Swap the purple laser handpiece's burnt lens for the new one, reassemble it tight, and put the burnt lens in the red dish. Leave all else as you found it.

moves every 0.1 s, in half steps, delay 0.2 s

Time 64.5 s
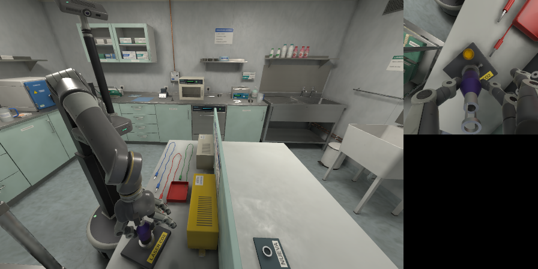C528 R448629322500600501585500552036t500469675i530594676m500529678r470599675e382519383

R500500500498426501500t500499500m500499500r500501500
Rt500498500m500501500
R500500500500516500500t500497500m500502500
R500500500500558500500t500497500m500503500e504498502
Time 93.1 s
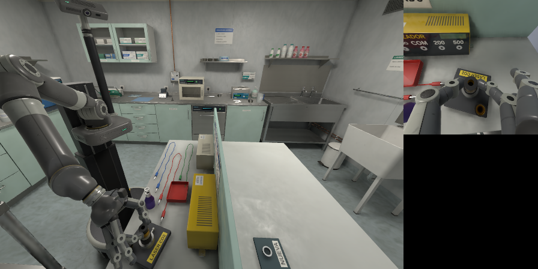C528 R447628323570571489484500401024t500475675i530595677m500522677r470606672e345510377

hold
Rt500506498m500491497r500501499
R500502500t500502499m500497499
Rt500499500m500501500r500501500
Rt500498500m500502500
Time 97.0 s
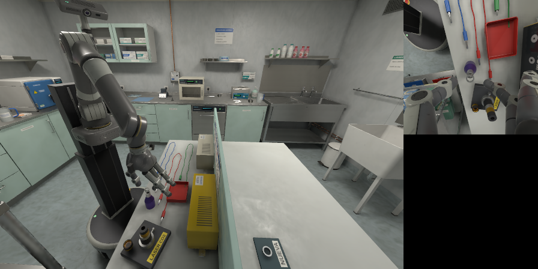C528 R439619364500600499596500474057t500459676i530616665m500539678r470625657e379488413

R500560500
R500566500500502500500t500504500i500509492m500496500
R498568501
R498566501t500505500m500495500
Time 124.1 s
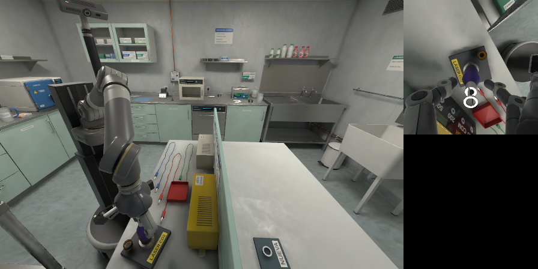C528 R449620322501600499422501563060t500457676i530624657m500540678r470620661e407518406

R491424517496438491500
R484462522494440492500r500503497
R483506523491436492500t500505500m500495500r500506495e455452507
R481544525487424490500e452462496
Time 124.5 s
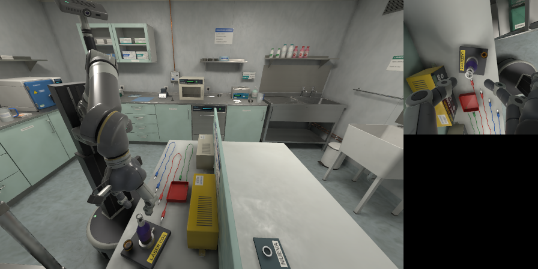C528 R447601325508600497404509526060t500457676i530625657m500540678r470618662e398504410

R475570519483416488500t500505500m500495500
R474584512478412487500t500506500m500495500
R474586502473416488500t500505500m500495500
R474582492472424489500t500505499i500499501m500494499
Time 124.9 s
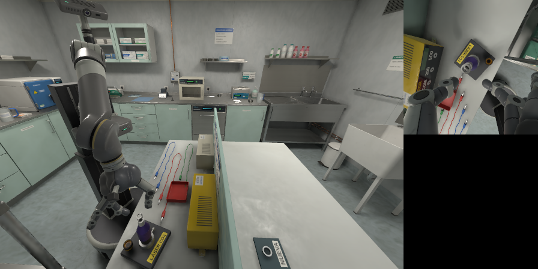C528 R443610330517598495404515475051t500461676i530625657m500536678r470624658e388496409

R474574482470430487500t500513497i500495505m500481495r500497502
R472562466469438489500t500506499i500499501m500493499r500499500
R471550455468444491500t500499500i500501499m500504501r500501499
R476532455474456492500t500495501m500510503
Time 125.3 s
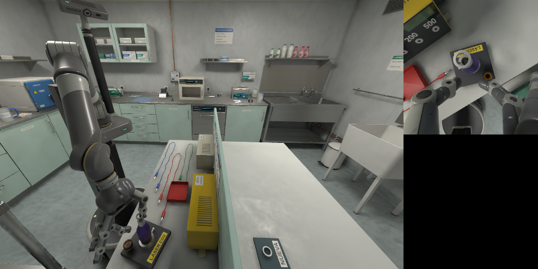C528 R438628328530595489438510422036t500468675i530624658m500527677r470623658e377497398

R484514462481470495500i500504496
R491504474489482496500
R496502488495492496500
Ri500505496
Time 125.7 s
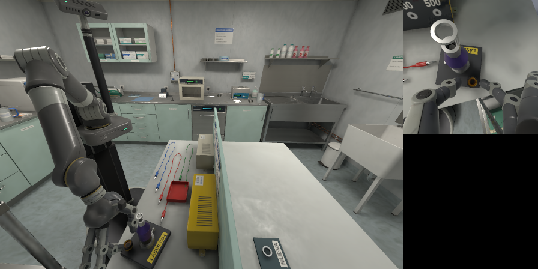C528 R433635319540590483469495405038t500468675i530621660m500530678r470625657e363502386

hold
R500500500i500503497
hold
hold
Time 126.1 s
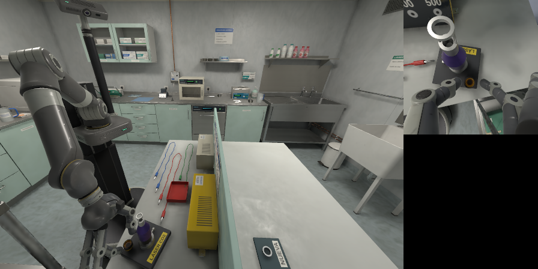C528 R433635318542589482473493404040t500468676i530625657m500531678r470625657e360503384

hold
R500514500
R501526502501500502500t500502500m500497500
R502530499i500498502m500495499r500499501
R502526499t500503500i500499501m500497500r500500499
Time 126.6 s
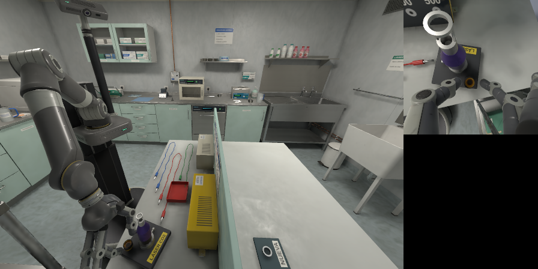C528 R433637318542589482472494404040t500468676i530625656m500531678r470625657e360504384

R498518501t500504500m500495500r500500499
R500508500t500504500m500496500r500501499
Rt500504500m500495500
Rt500504500
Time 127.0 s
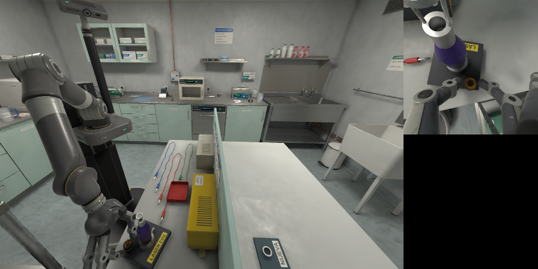C528 R433642318541589483473494404031t500471675i530624657m500526678r470624657e361507381

Rt500501500
Rt500503499i500497502m500493498r500496503
R498498501t500507498i500493506m500487496r500493506
R498490504t500508497i500492506m500486495r500493506
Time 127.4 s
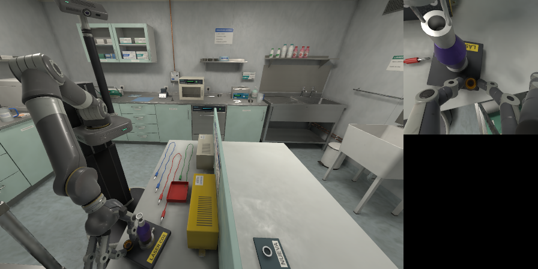C528 R433642318541589482472494404027t500473676i530624658m500524678r470625657e362508381

R500480513t500510497i500492506m500486495r500492506
R502480536500504500500i500492506r500492506
R503486563501510502500i500492505r500492506
R507488585500512503500i500492505r500492505
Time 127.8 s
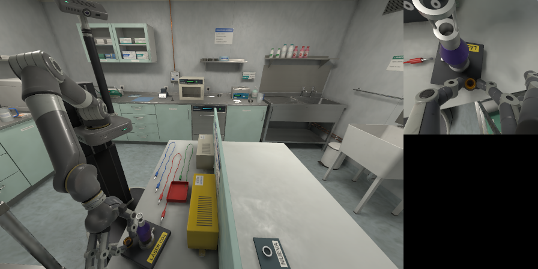C528 R433640319542589482472494404024t500474675i530616664m500521678r470617663e361506383

R511490600500514503500i500492505r500492505
R517492605501512502500i500492505r500492505
R523494603501506502500i500492505r500492505
R532494601501498502500i500492504r500492504
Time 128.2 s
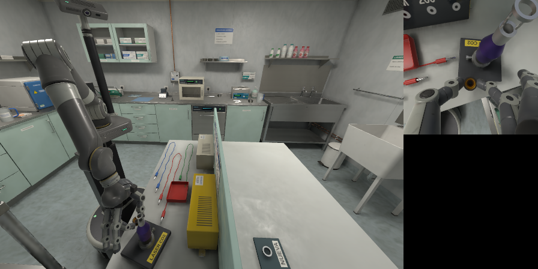C528 R435637339539590478463494407024t500474675i530605671m500521678r470606670e365496392

R539494598501488502500
R547494592501478502500i500496502r500496502
R553494583500470500500i500497501r500497501
R556496570500464500500
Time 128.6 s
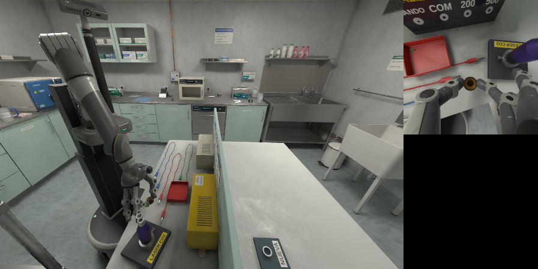C528 R442636361539590480467493406024t500474675i530597675m500521678r470597675e371490403

R561496557502464499500
R568500546500464497500
R569506535500466497500
R556512520502476499500
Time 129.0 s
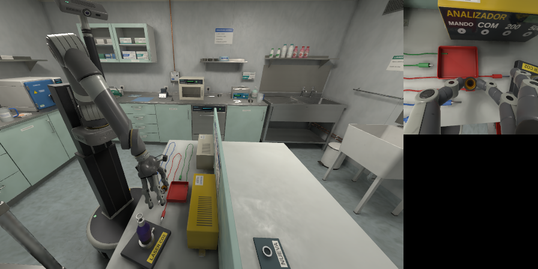C528 R455635376543590491492493401024t500474675i530594676m500521678r470595676e375490405

R537518509502486499500
R517514502
R506504501
R502500499
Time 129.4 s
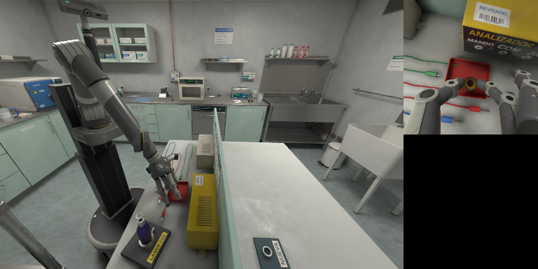C528 R466638380544590498509494401024t500474675i530594676m500521678r470595676e380496402

hold
hold
hold
hold
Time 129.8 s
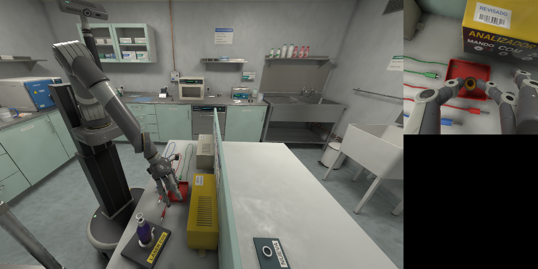C528 R467638380545589498508494401024t500474675i530594676m500521678r470595676e381497401

hold
R500512500500498500500
R499524498500498497500
R500528497
R502528499
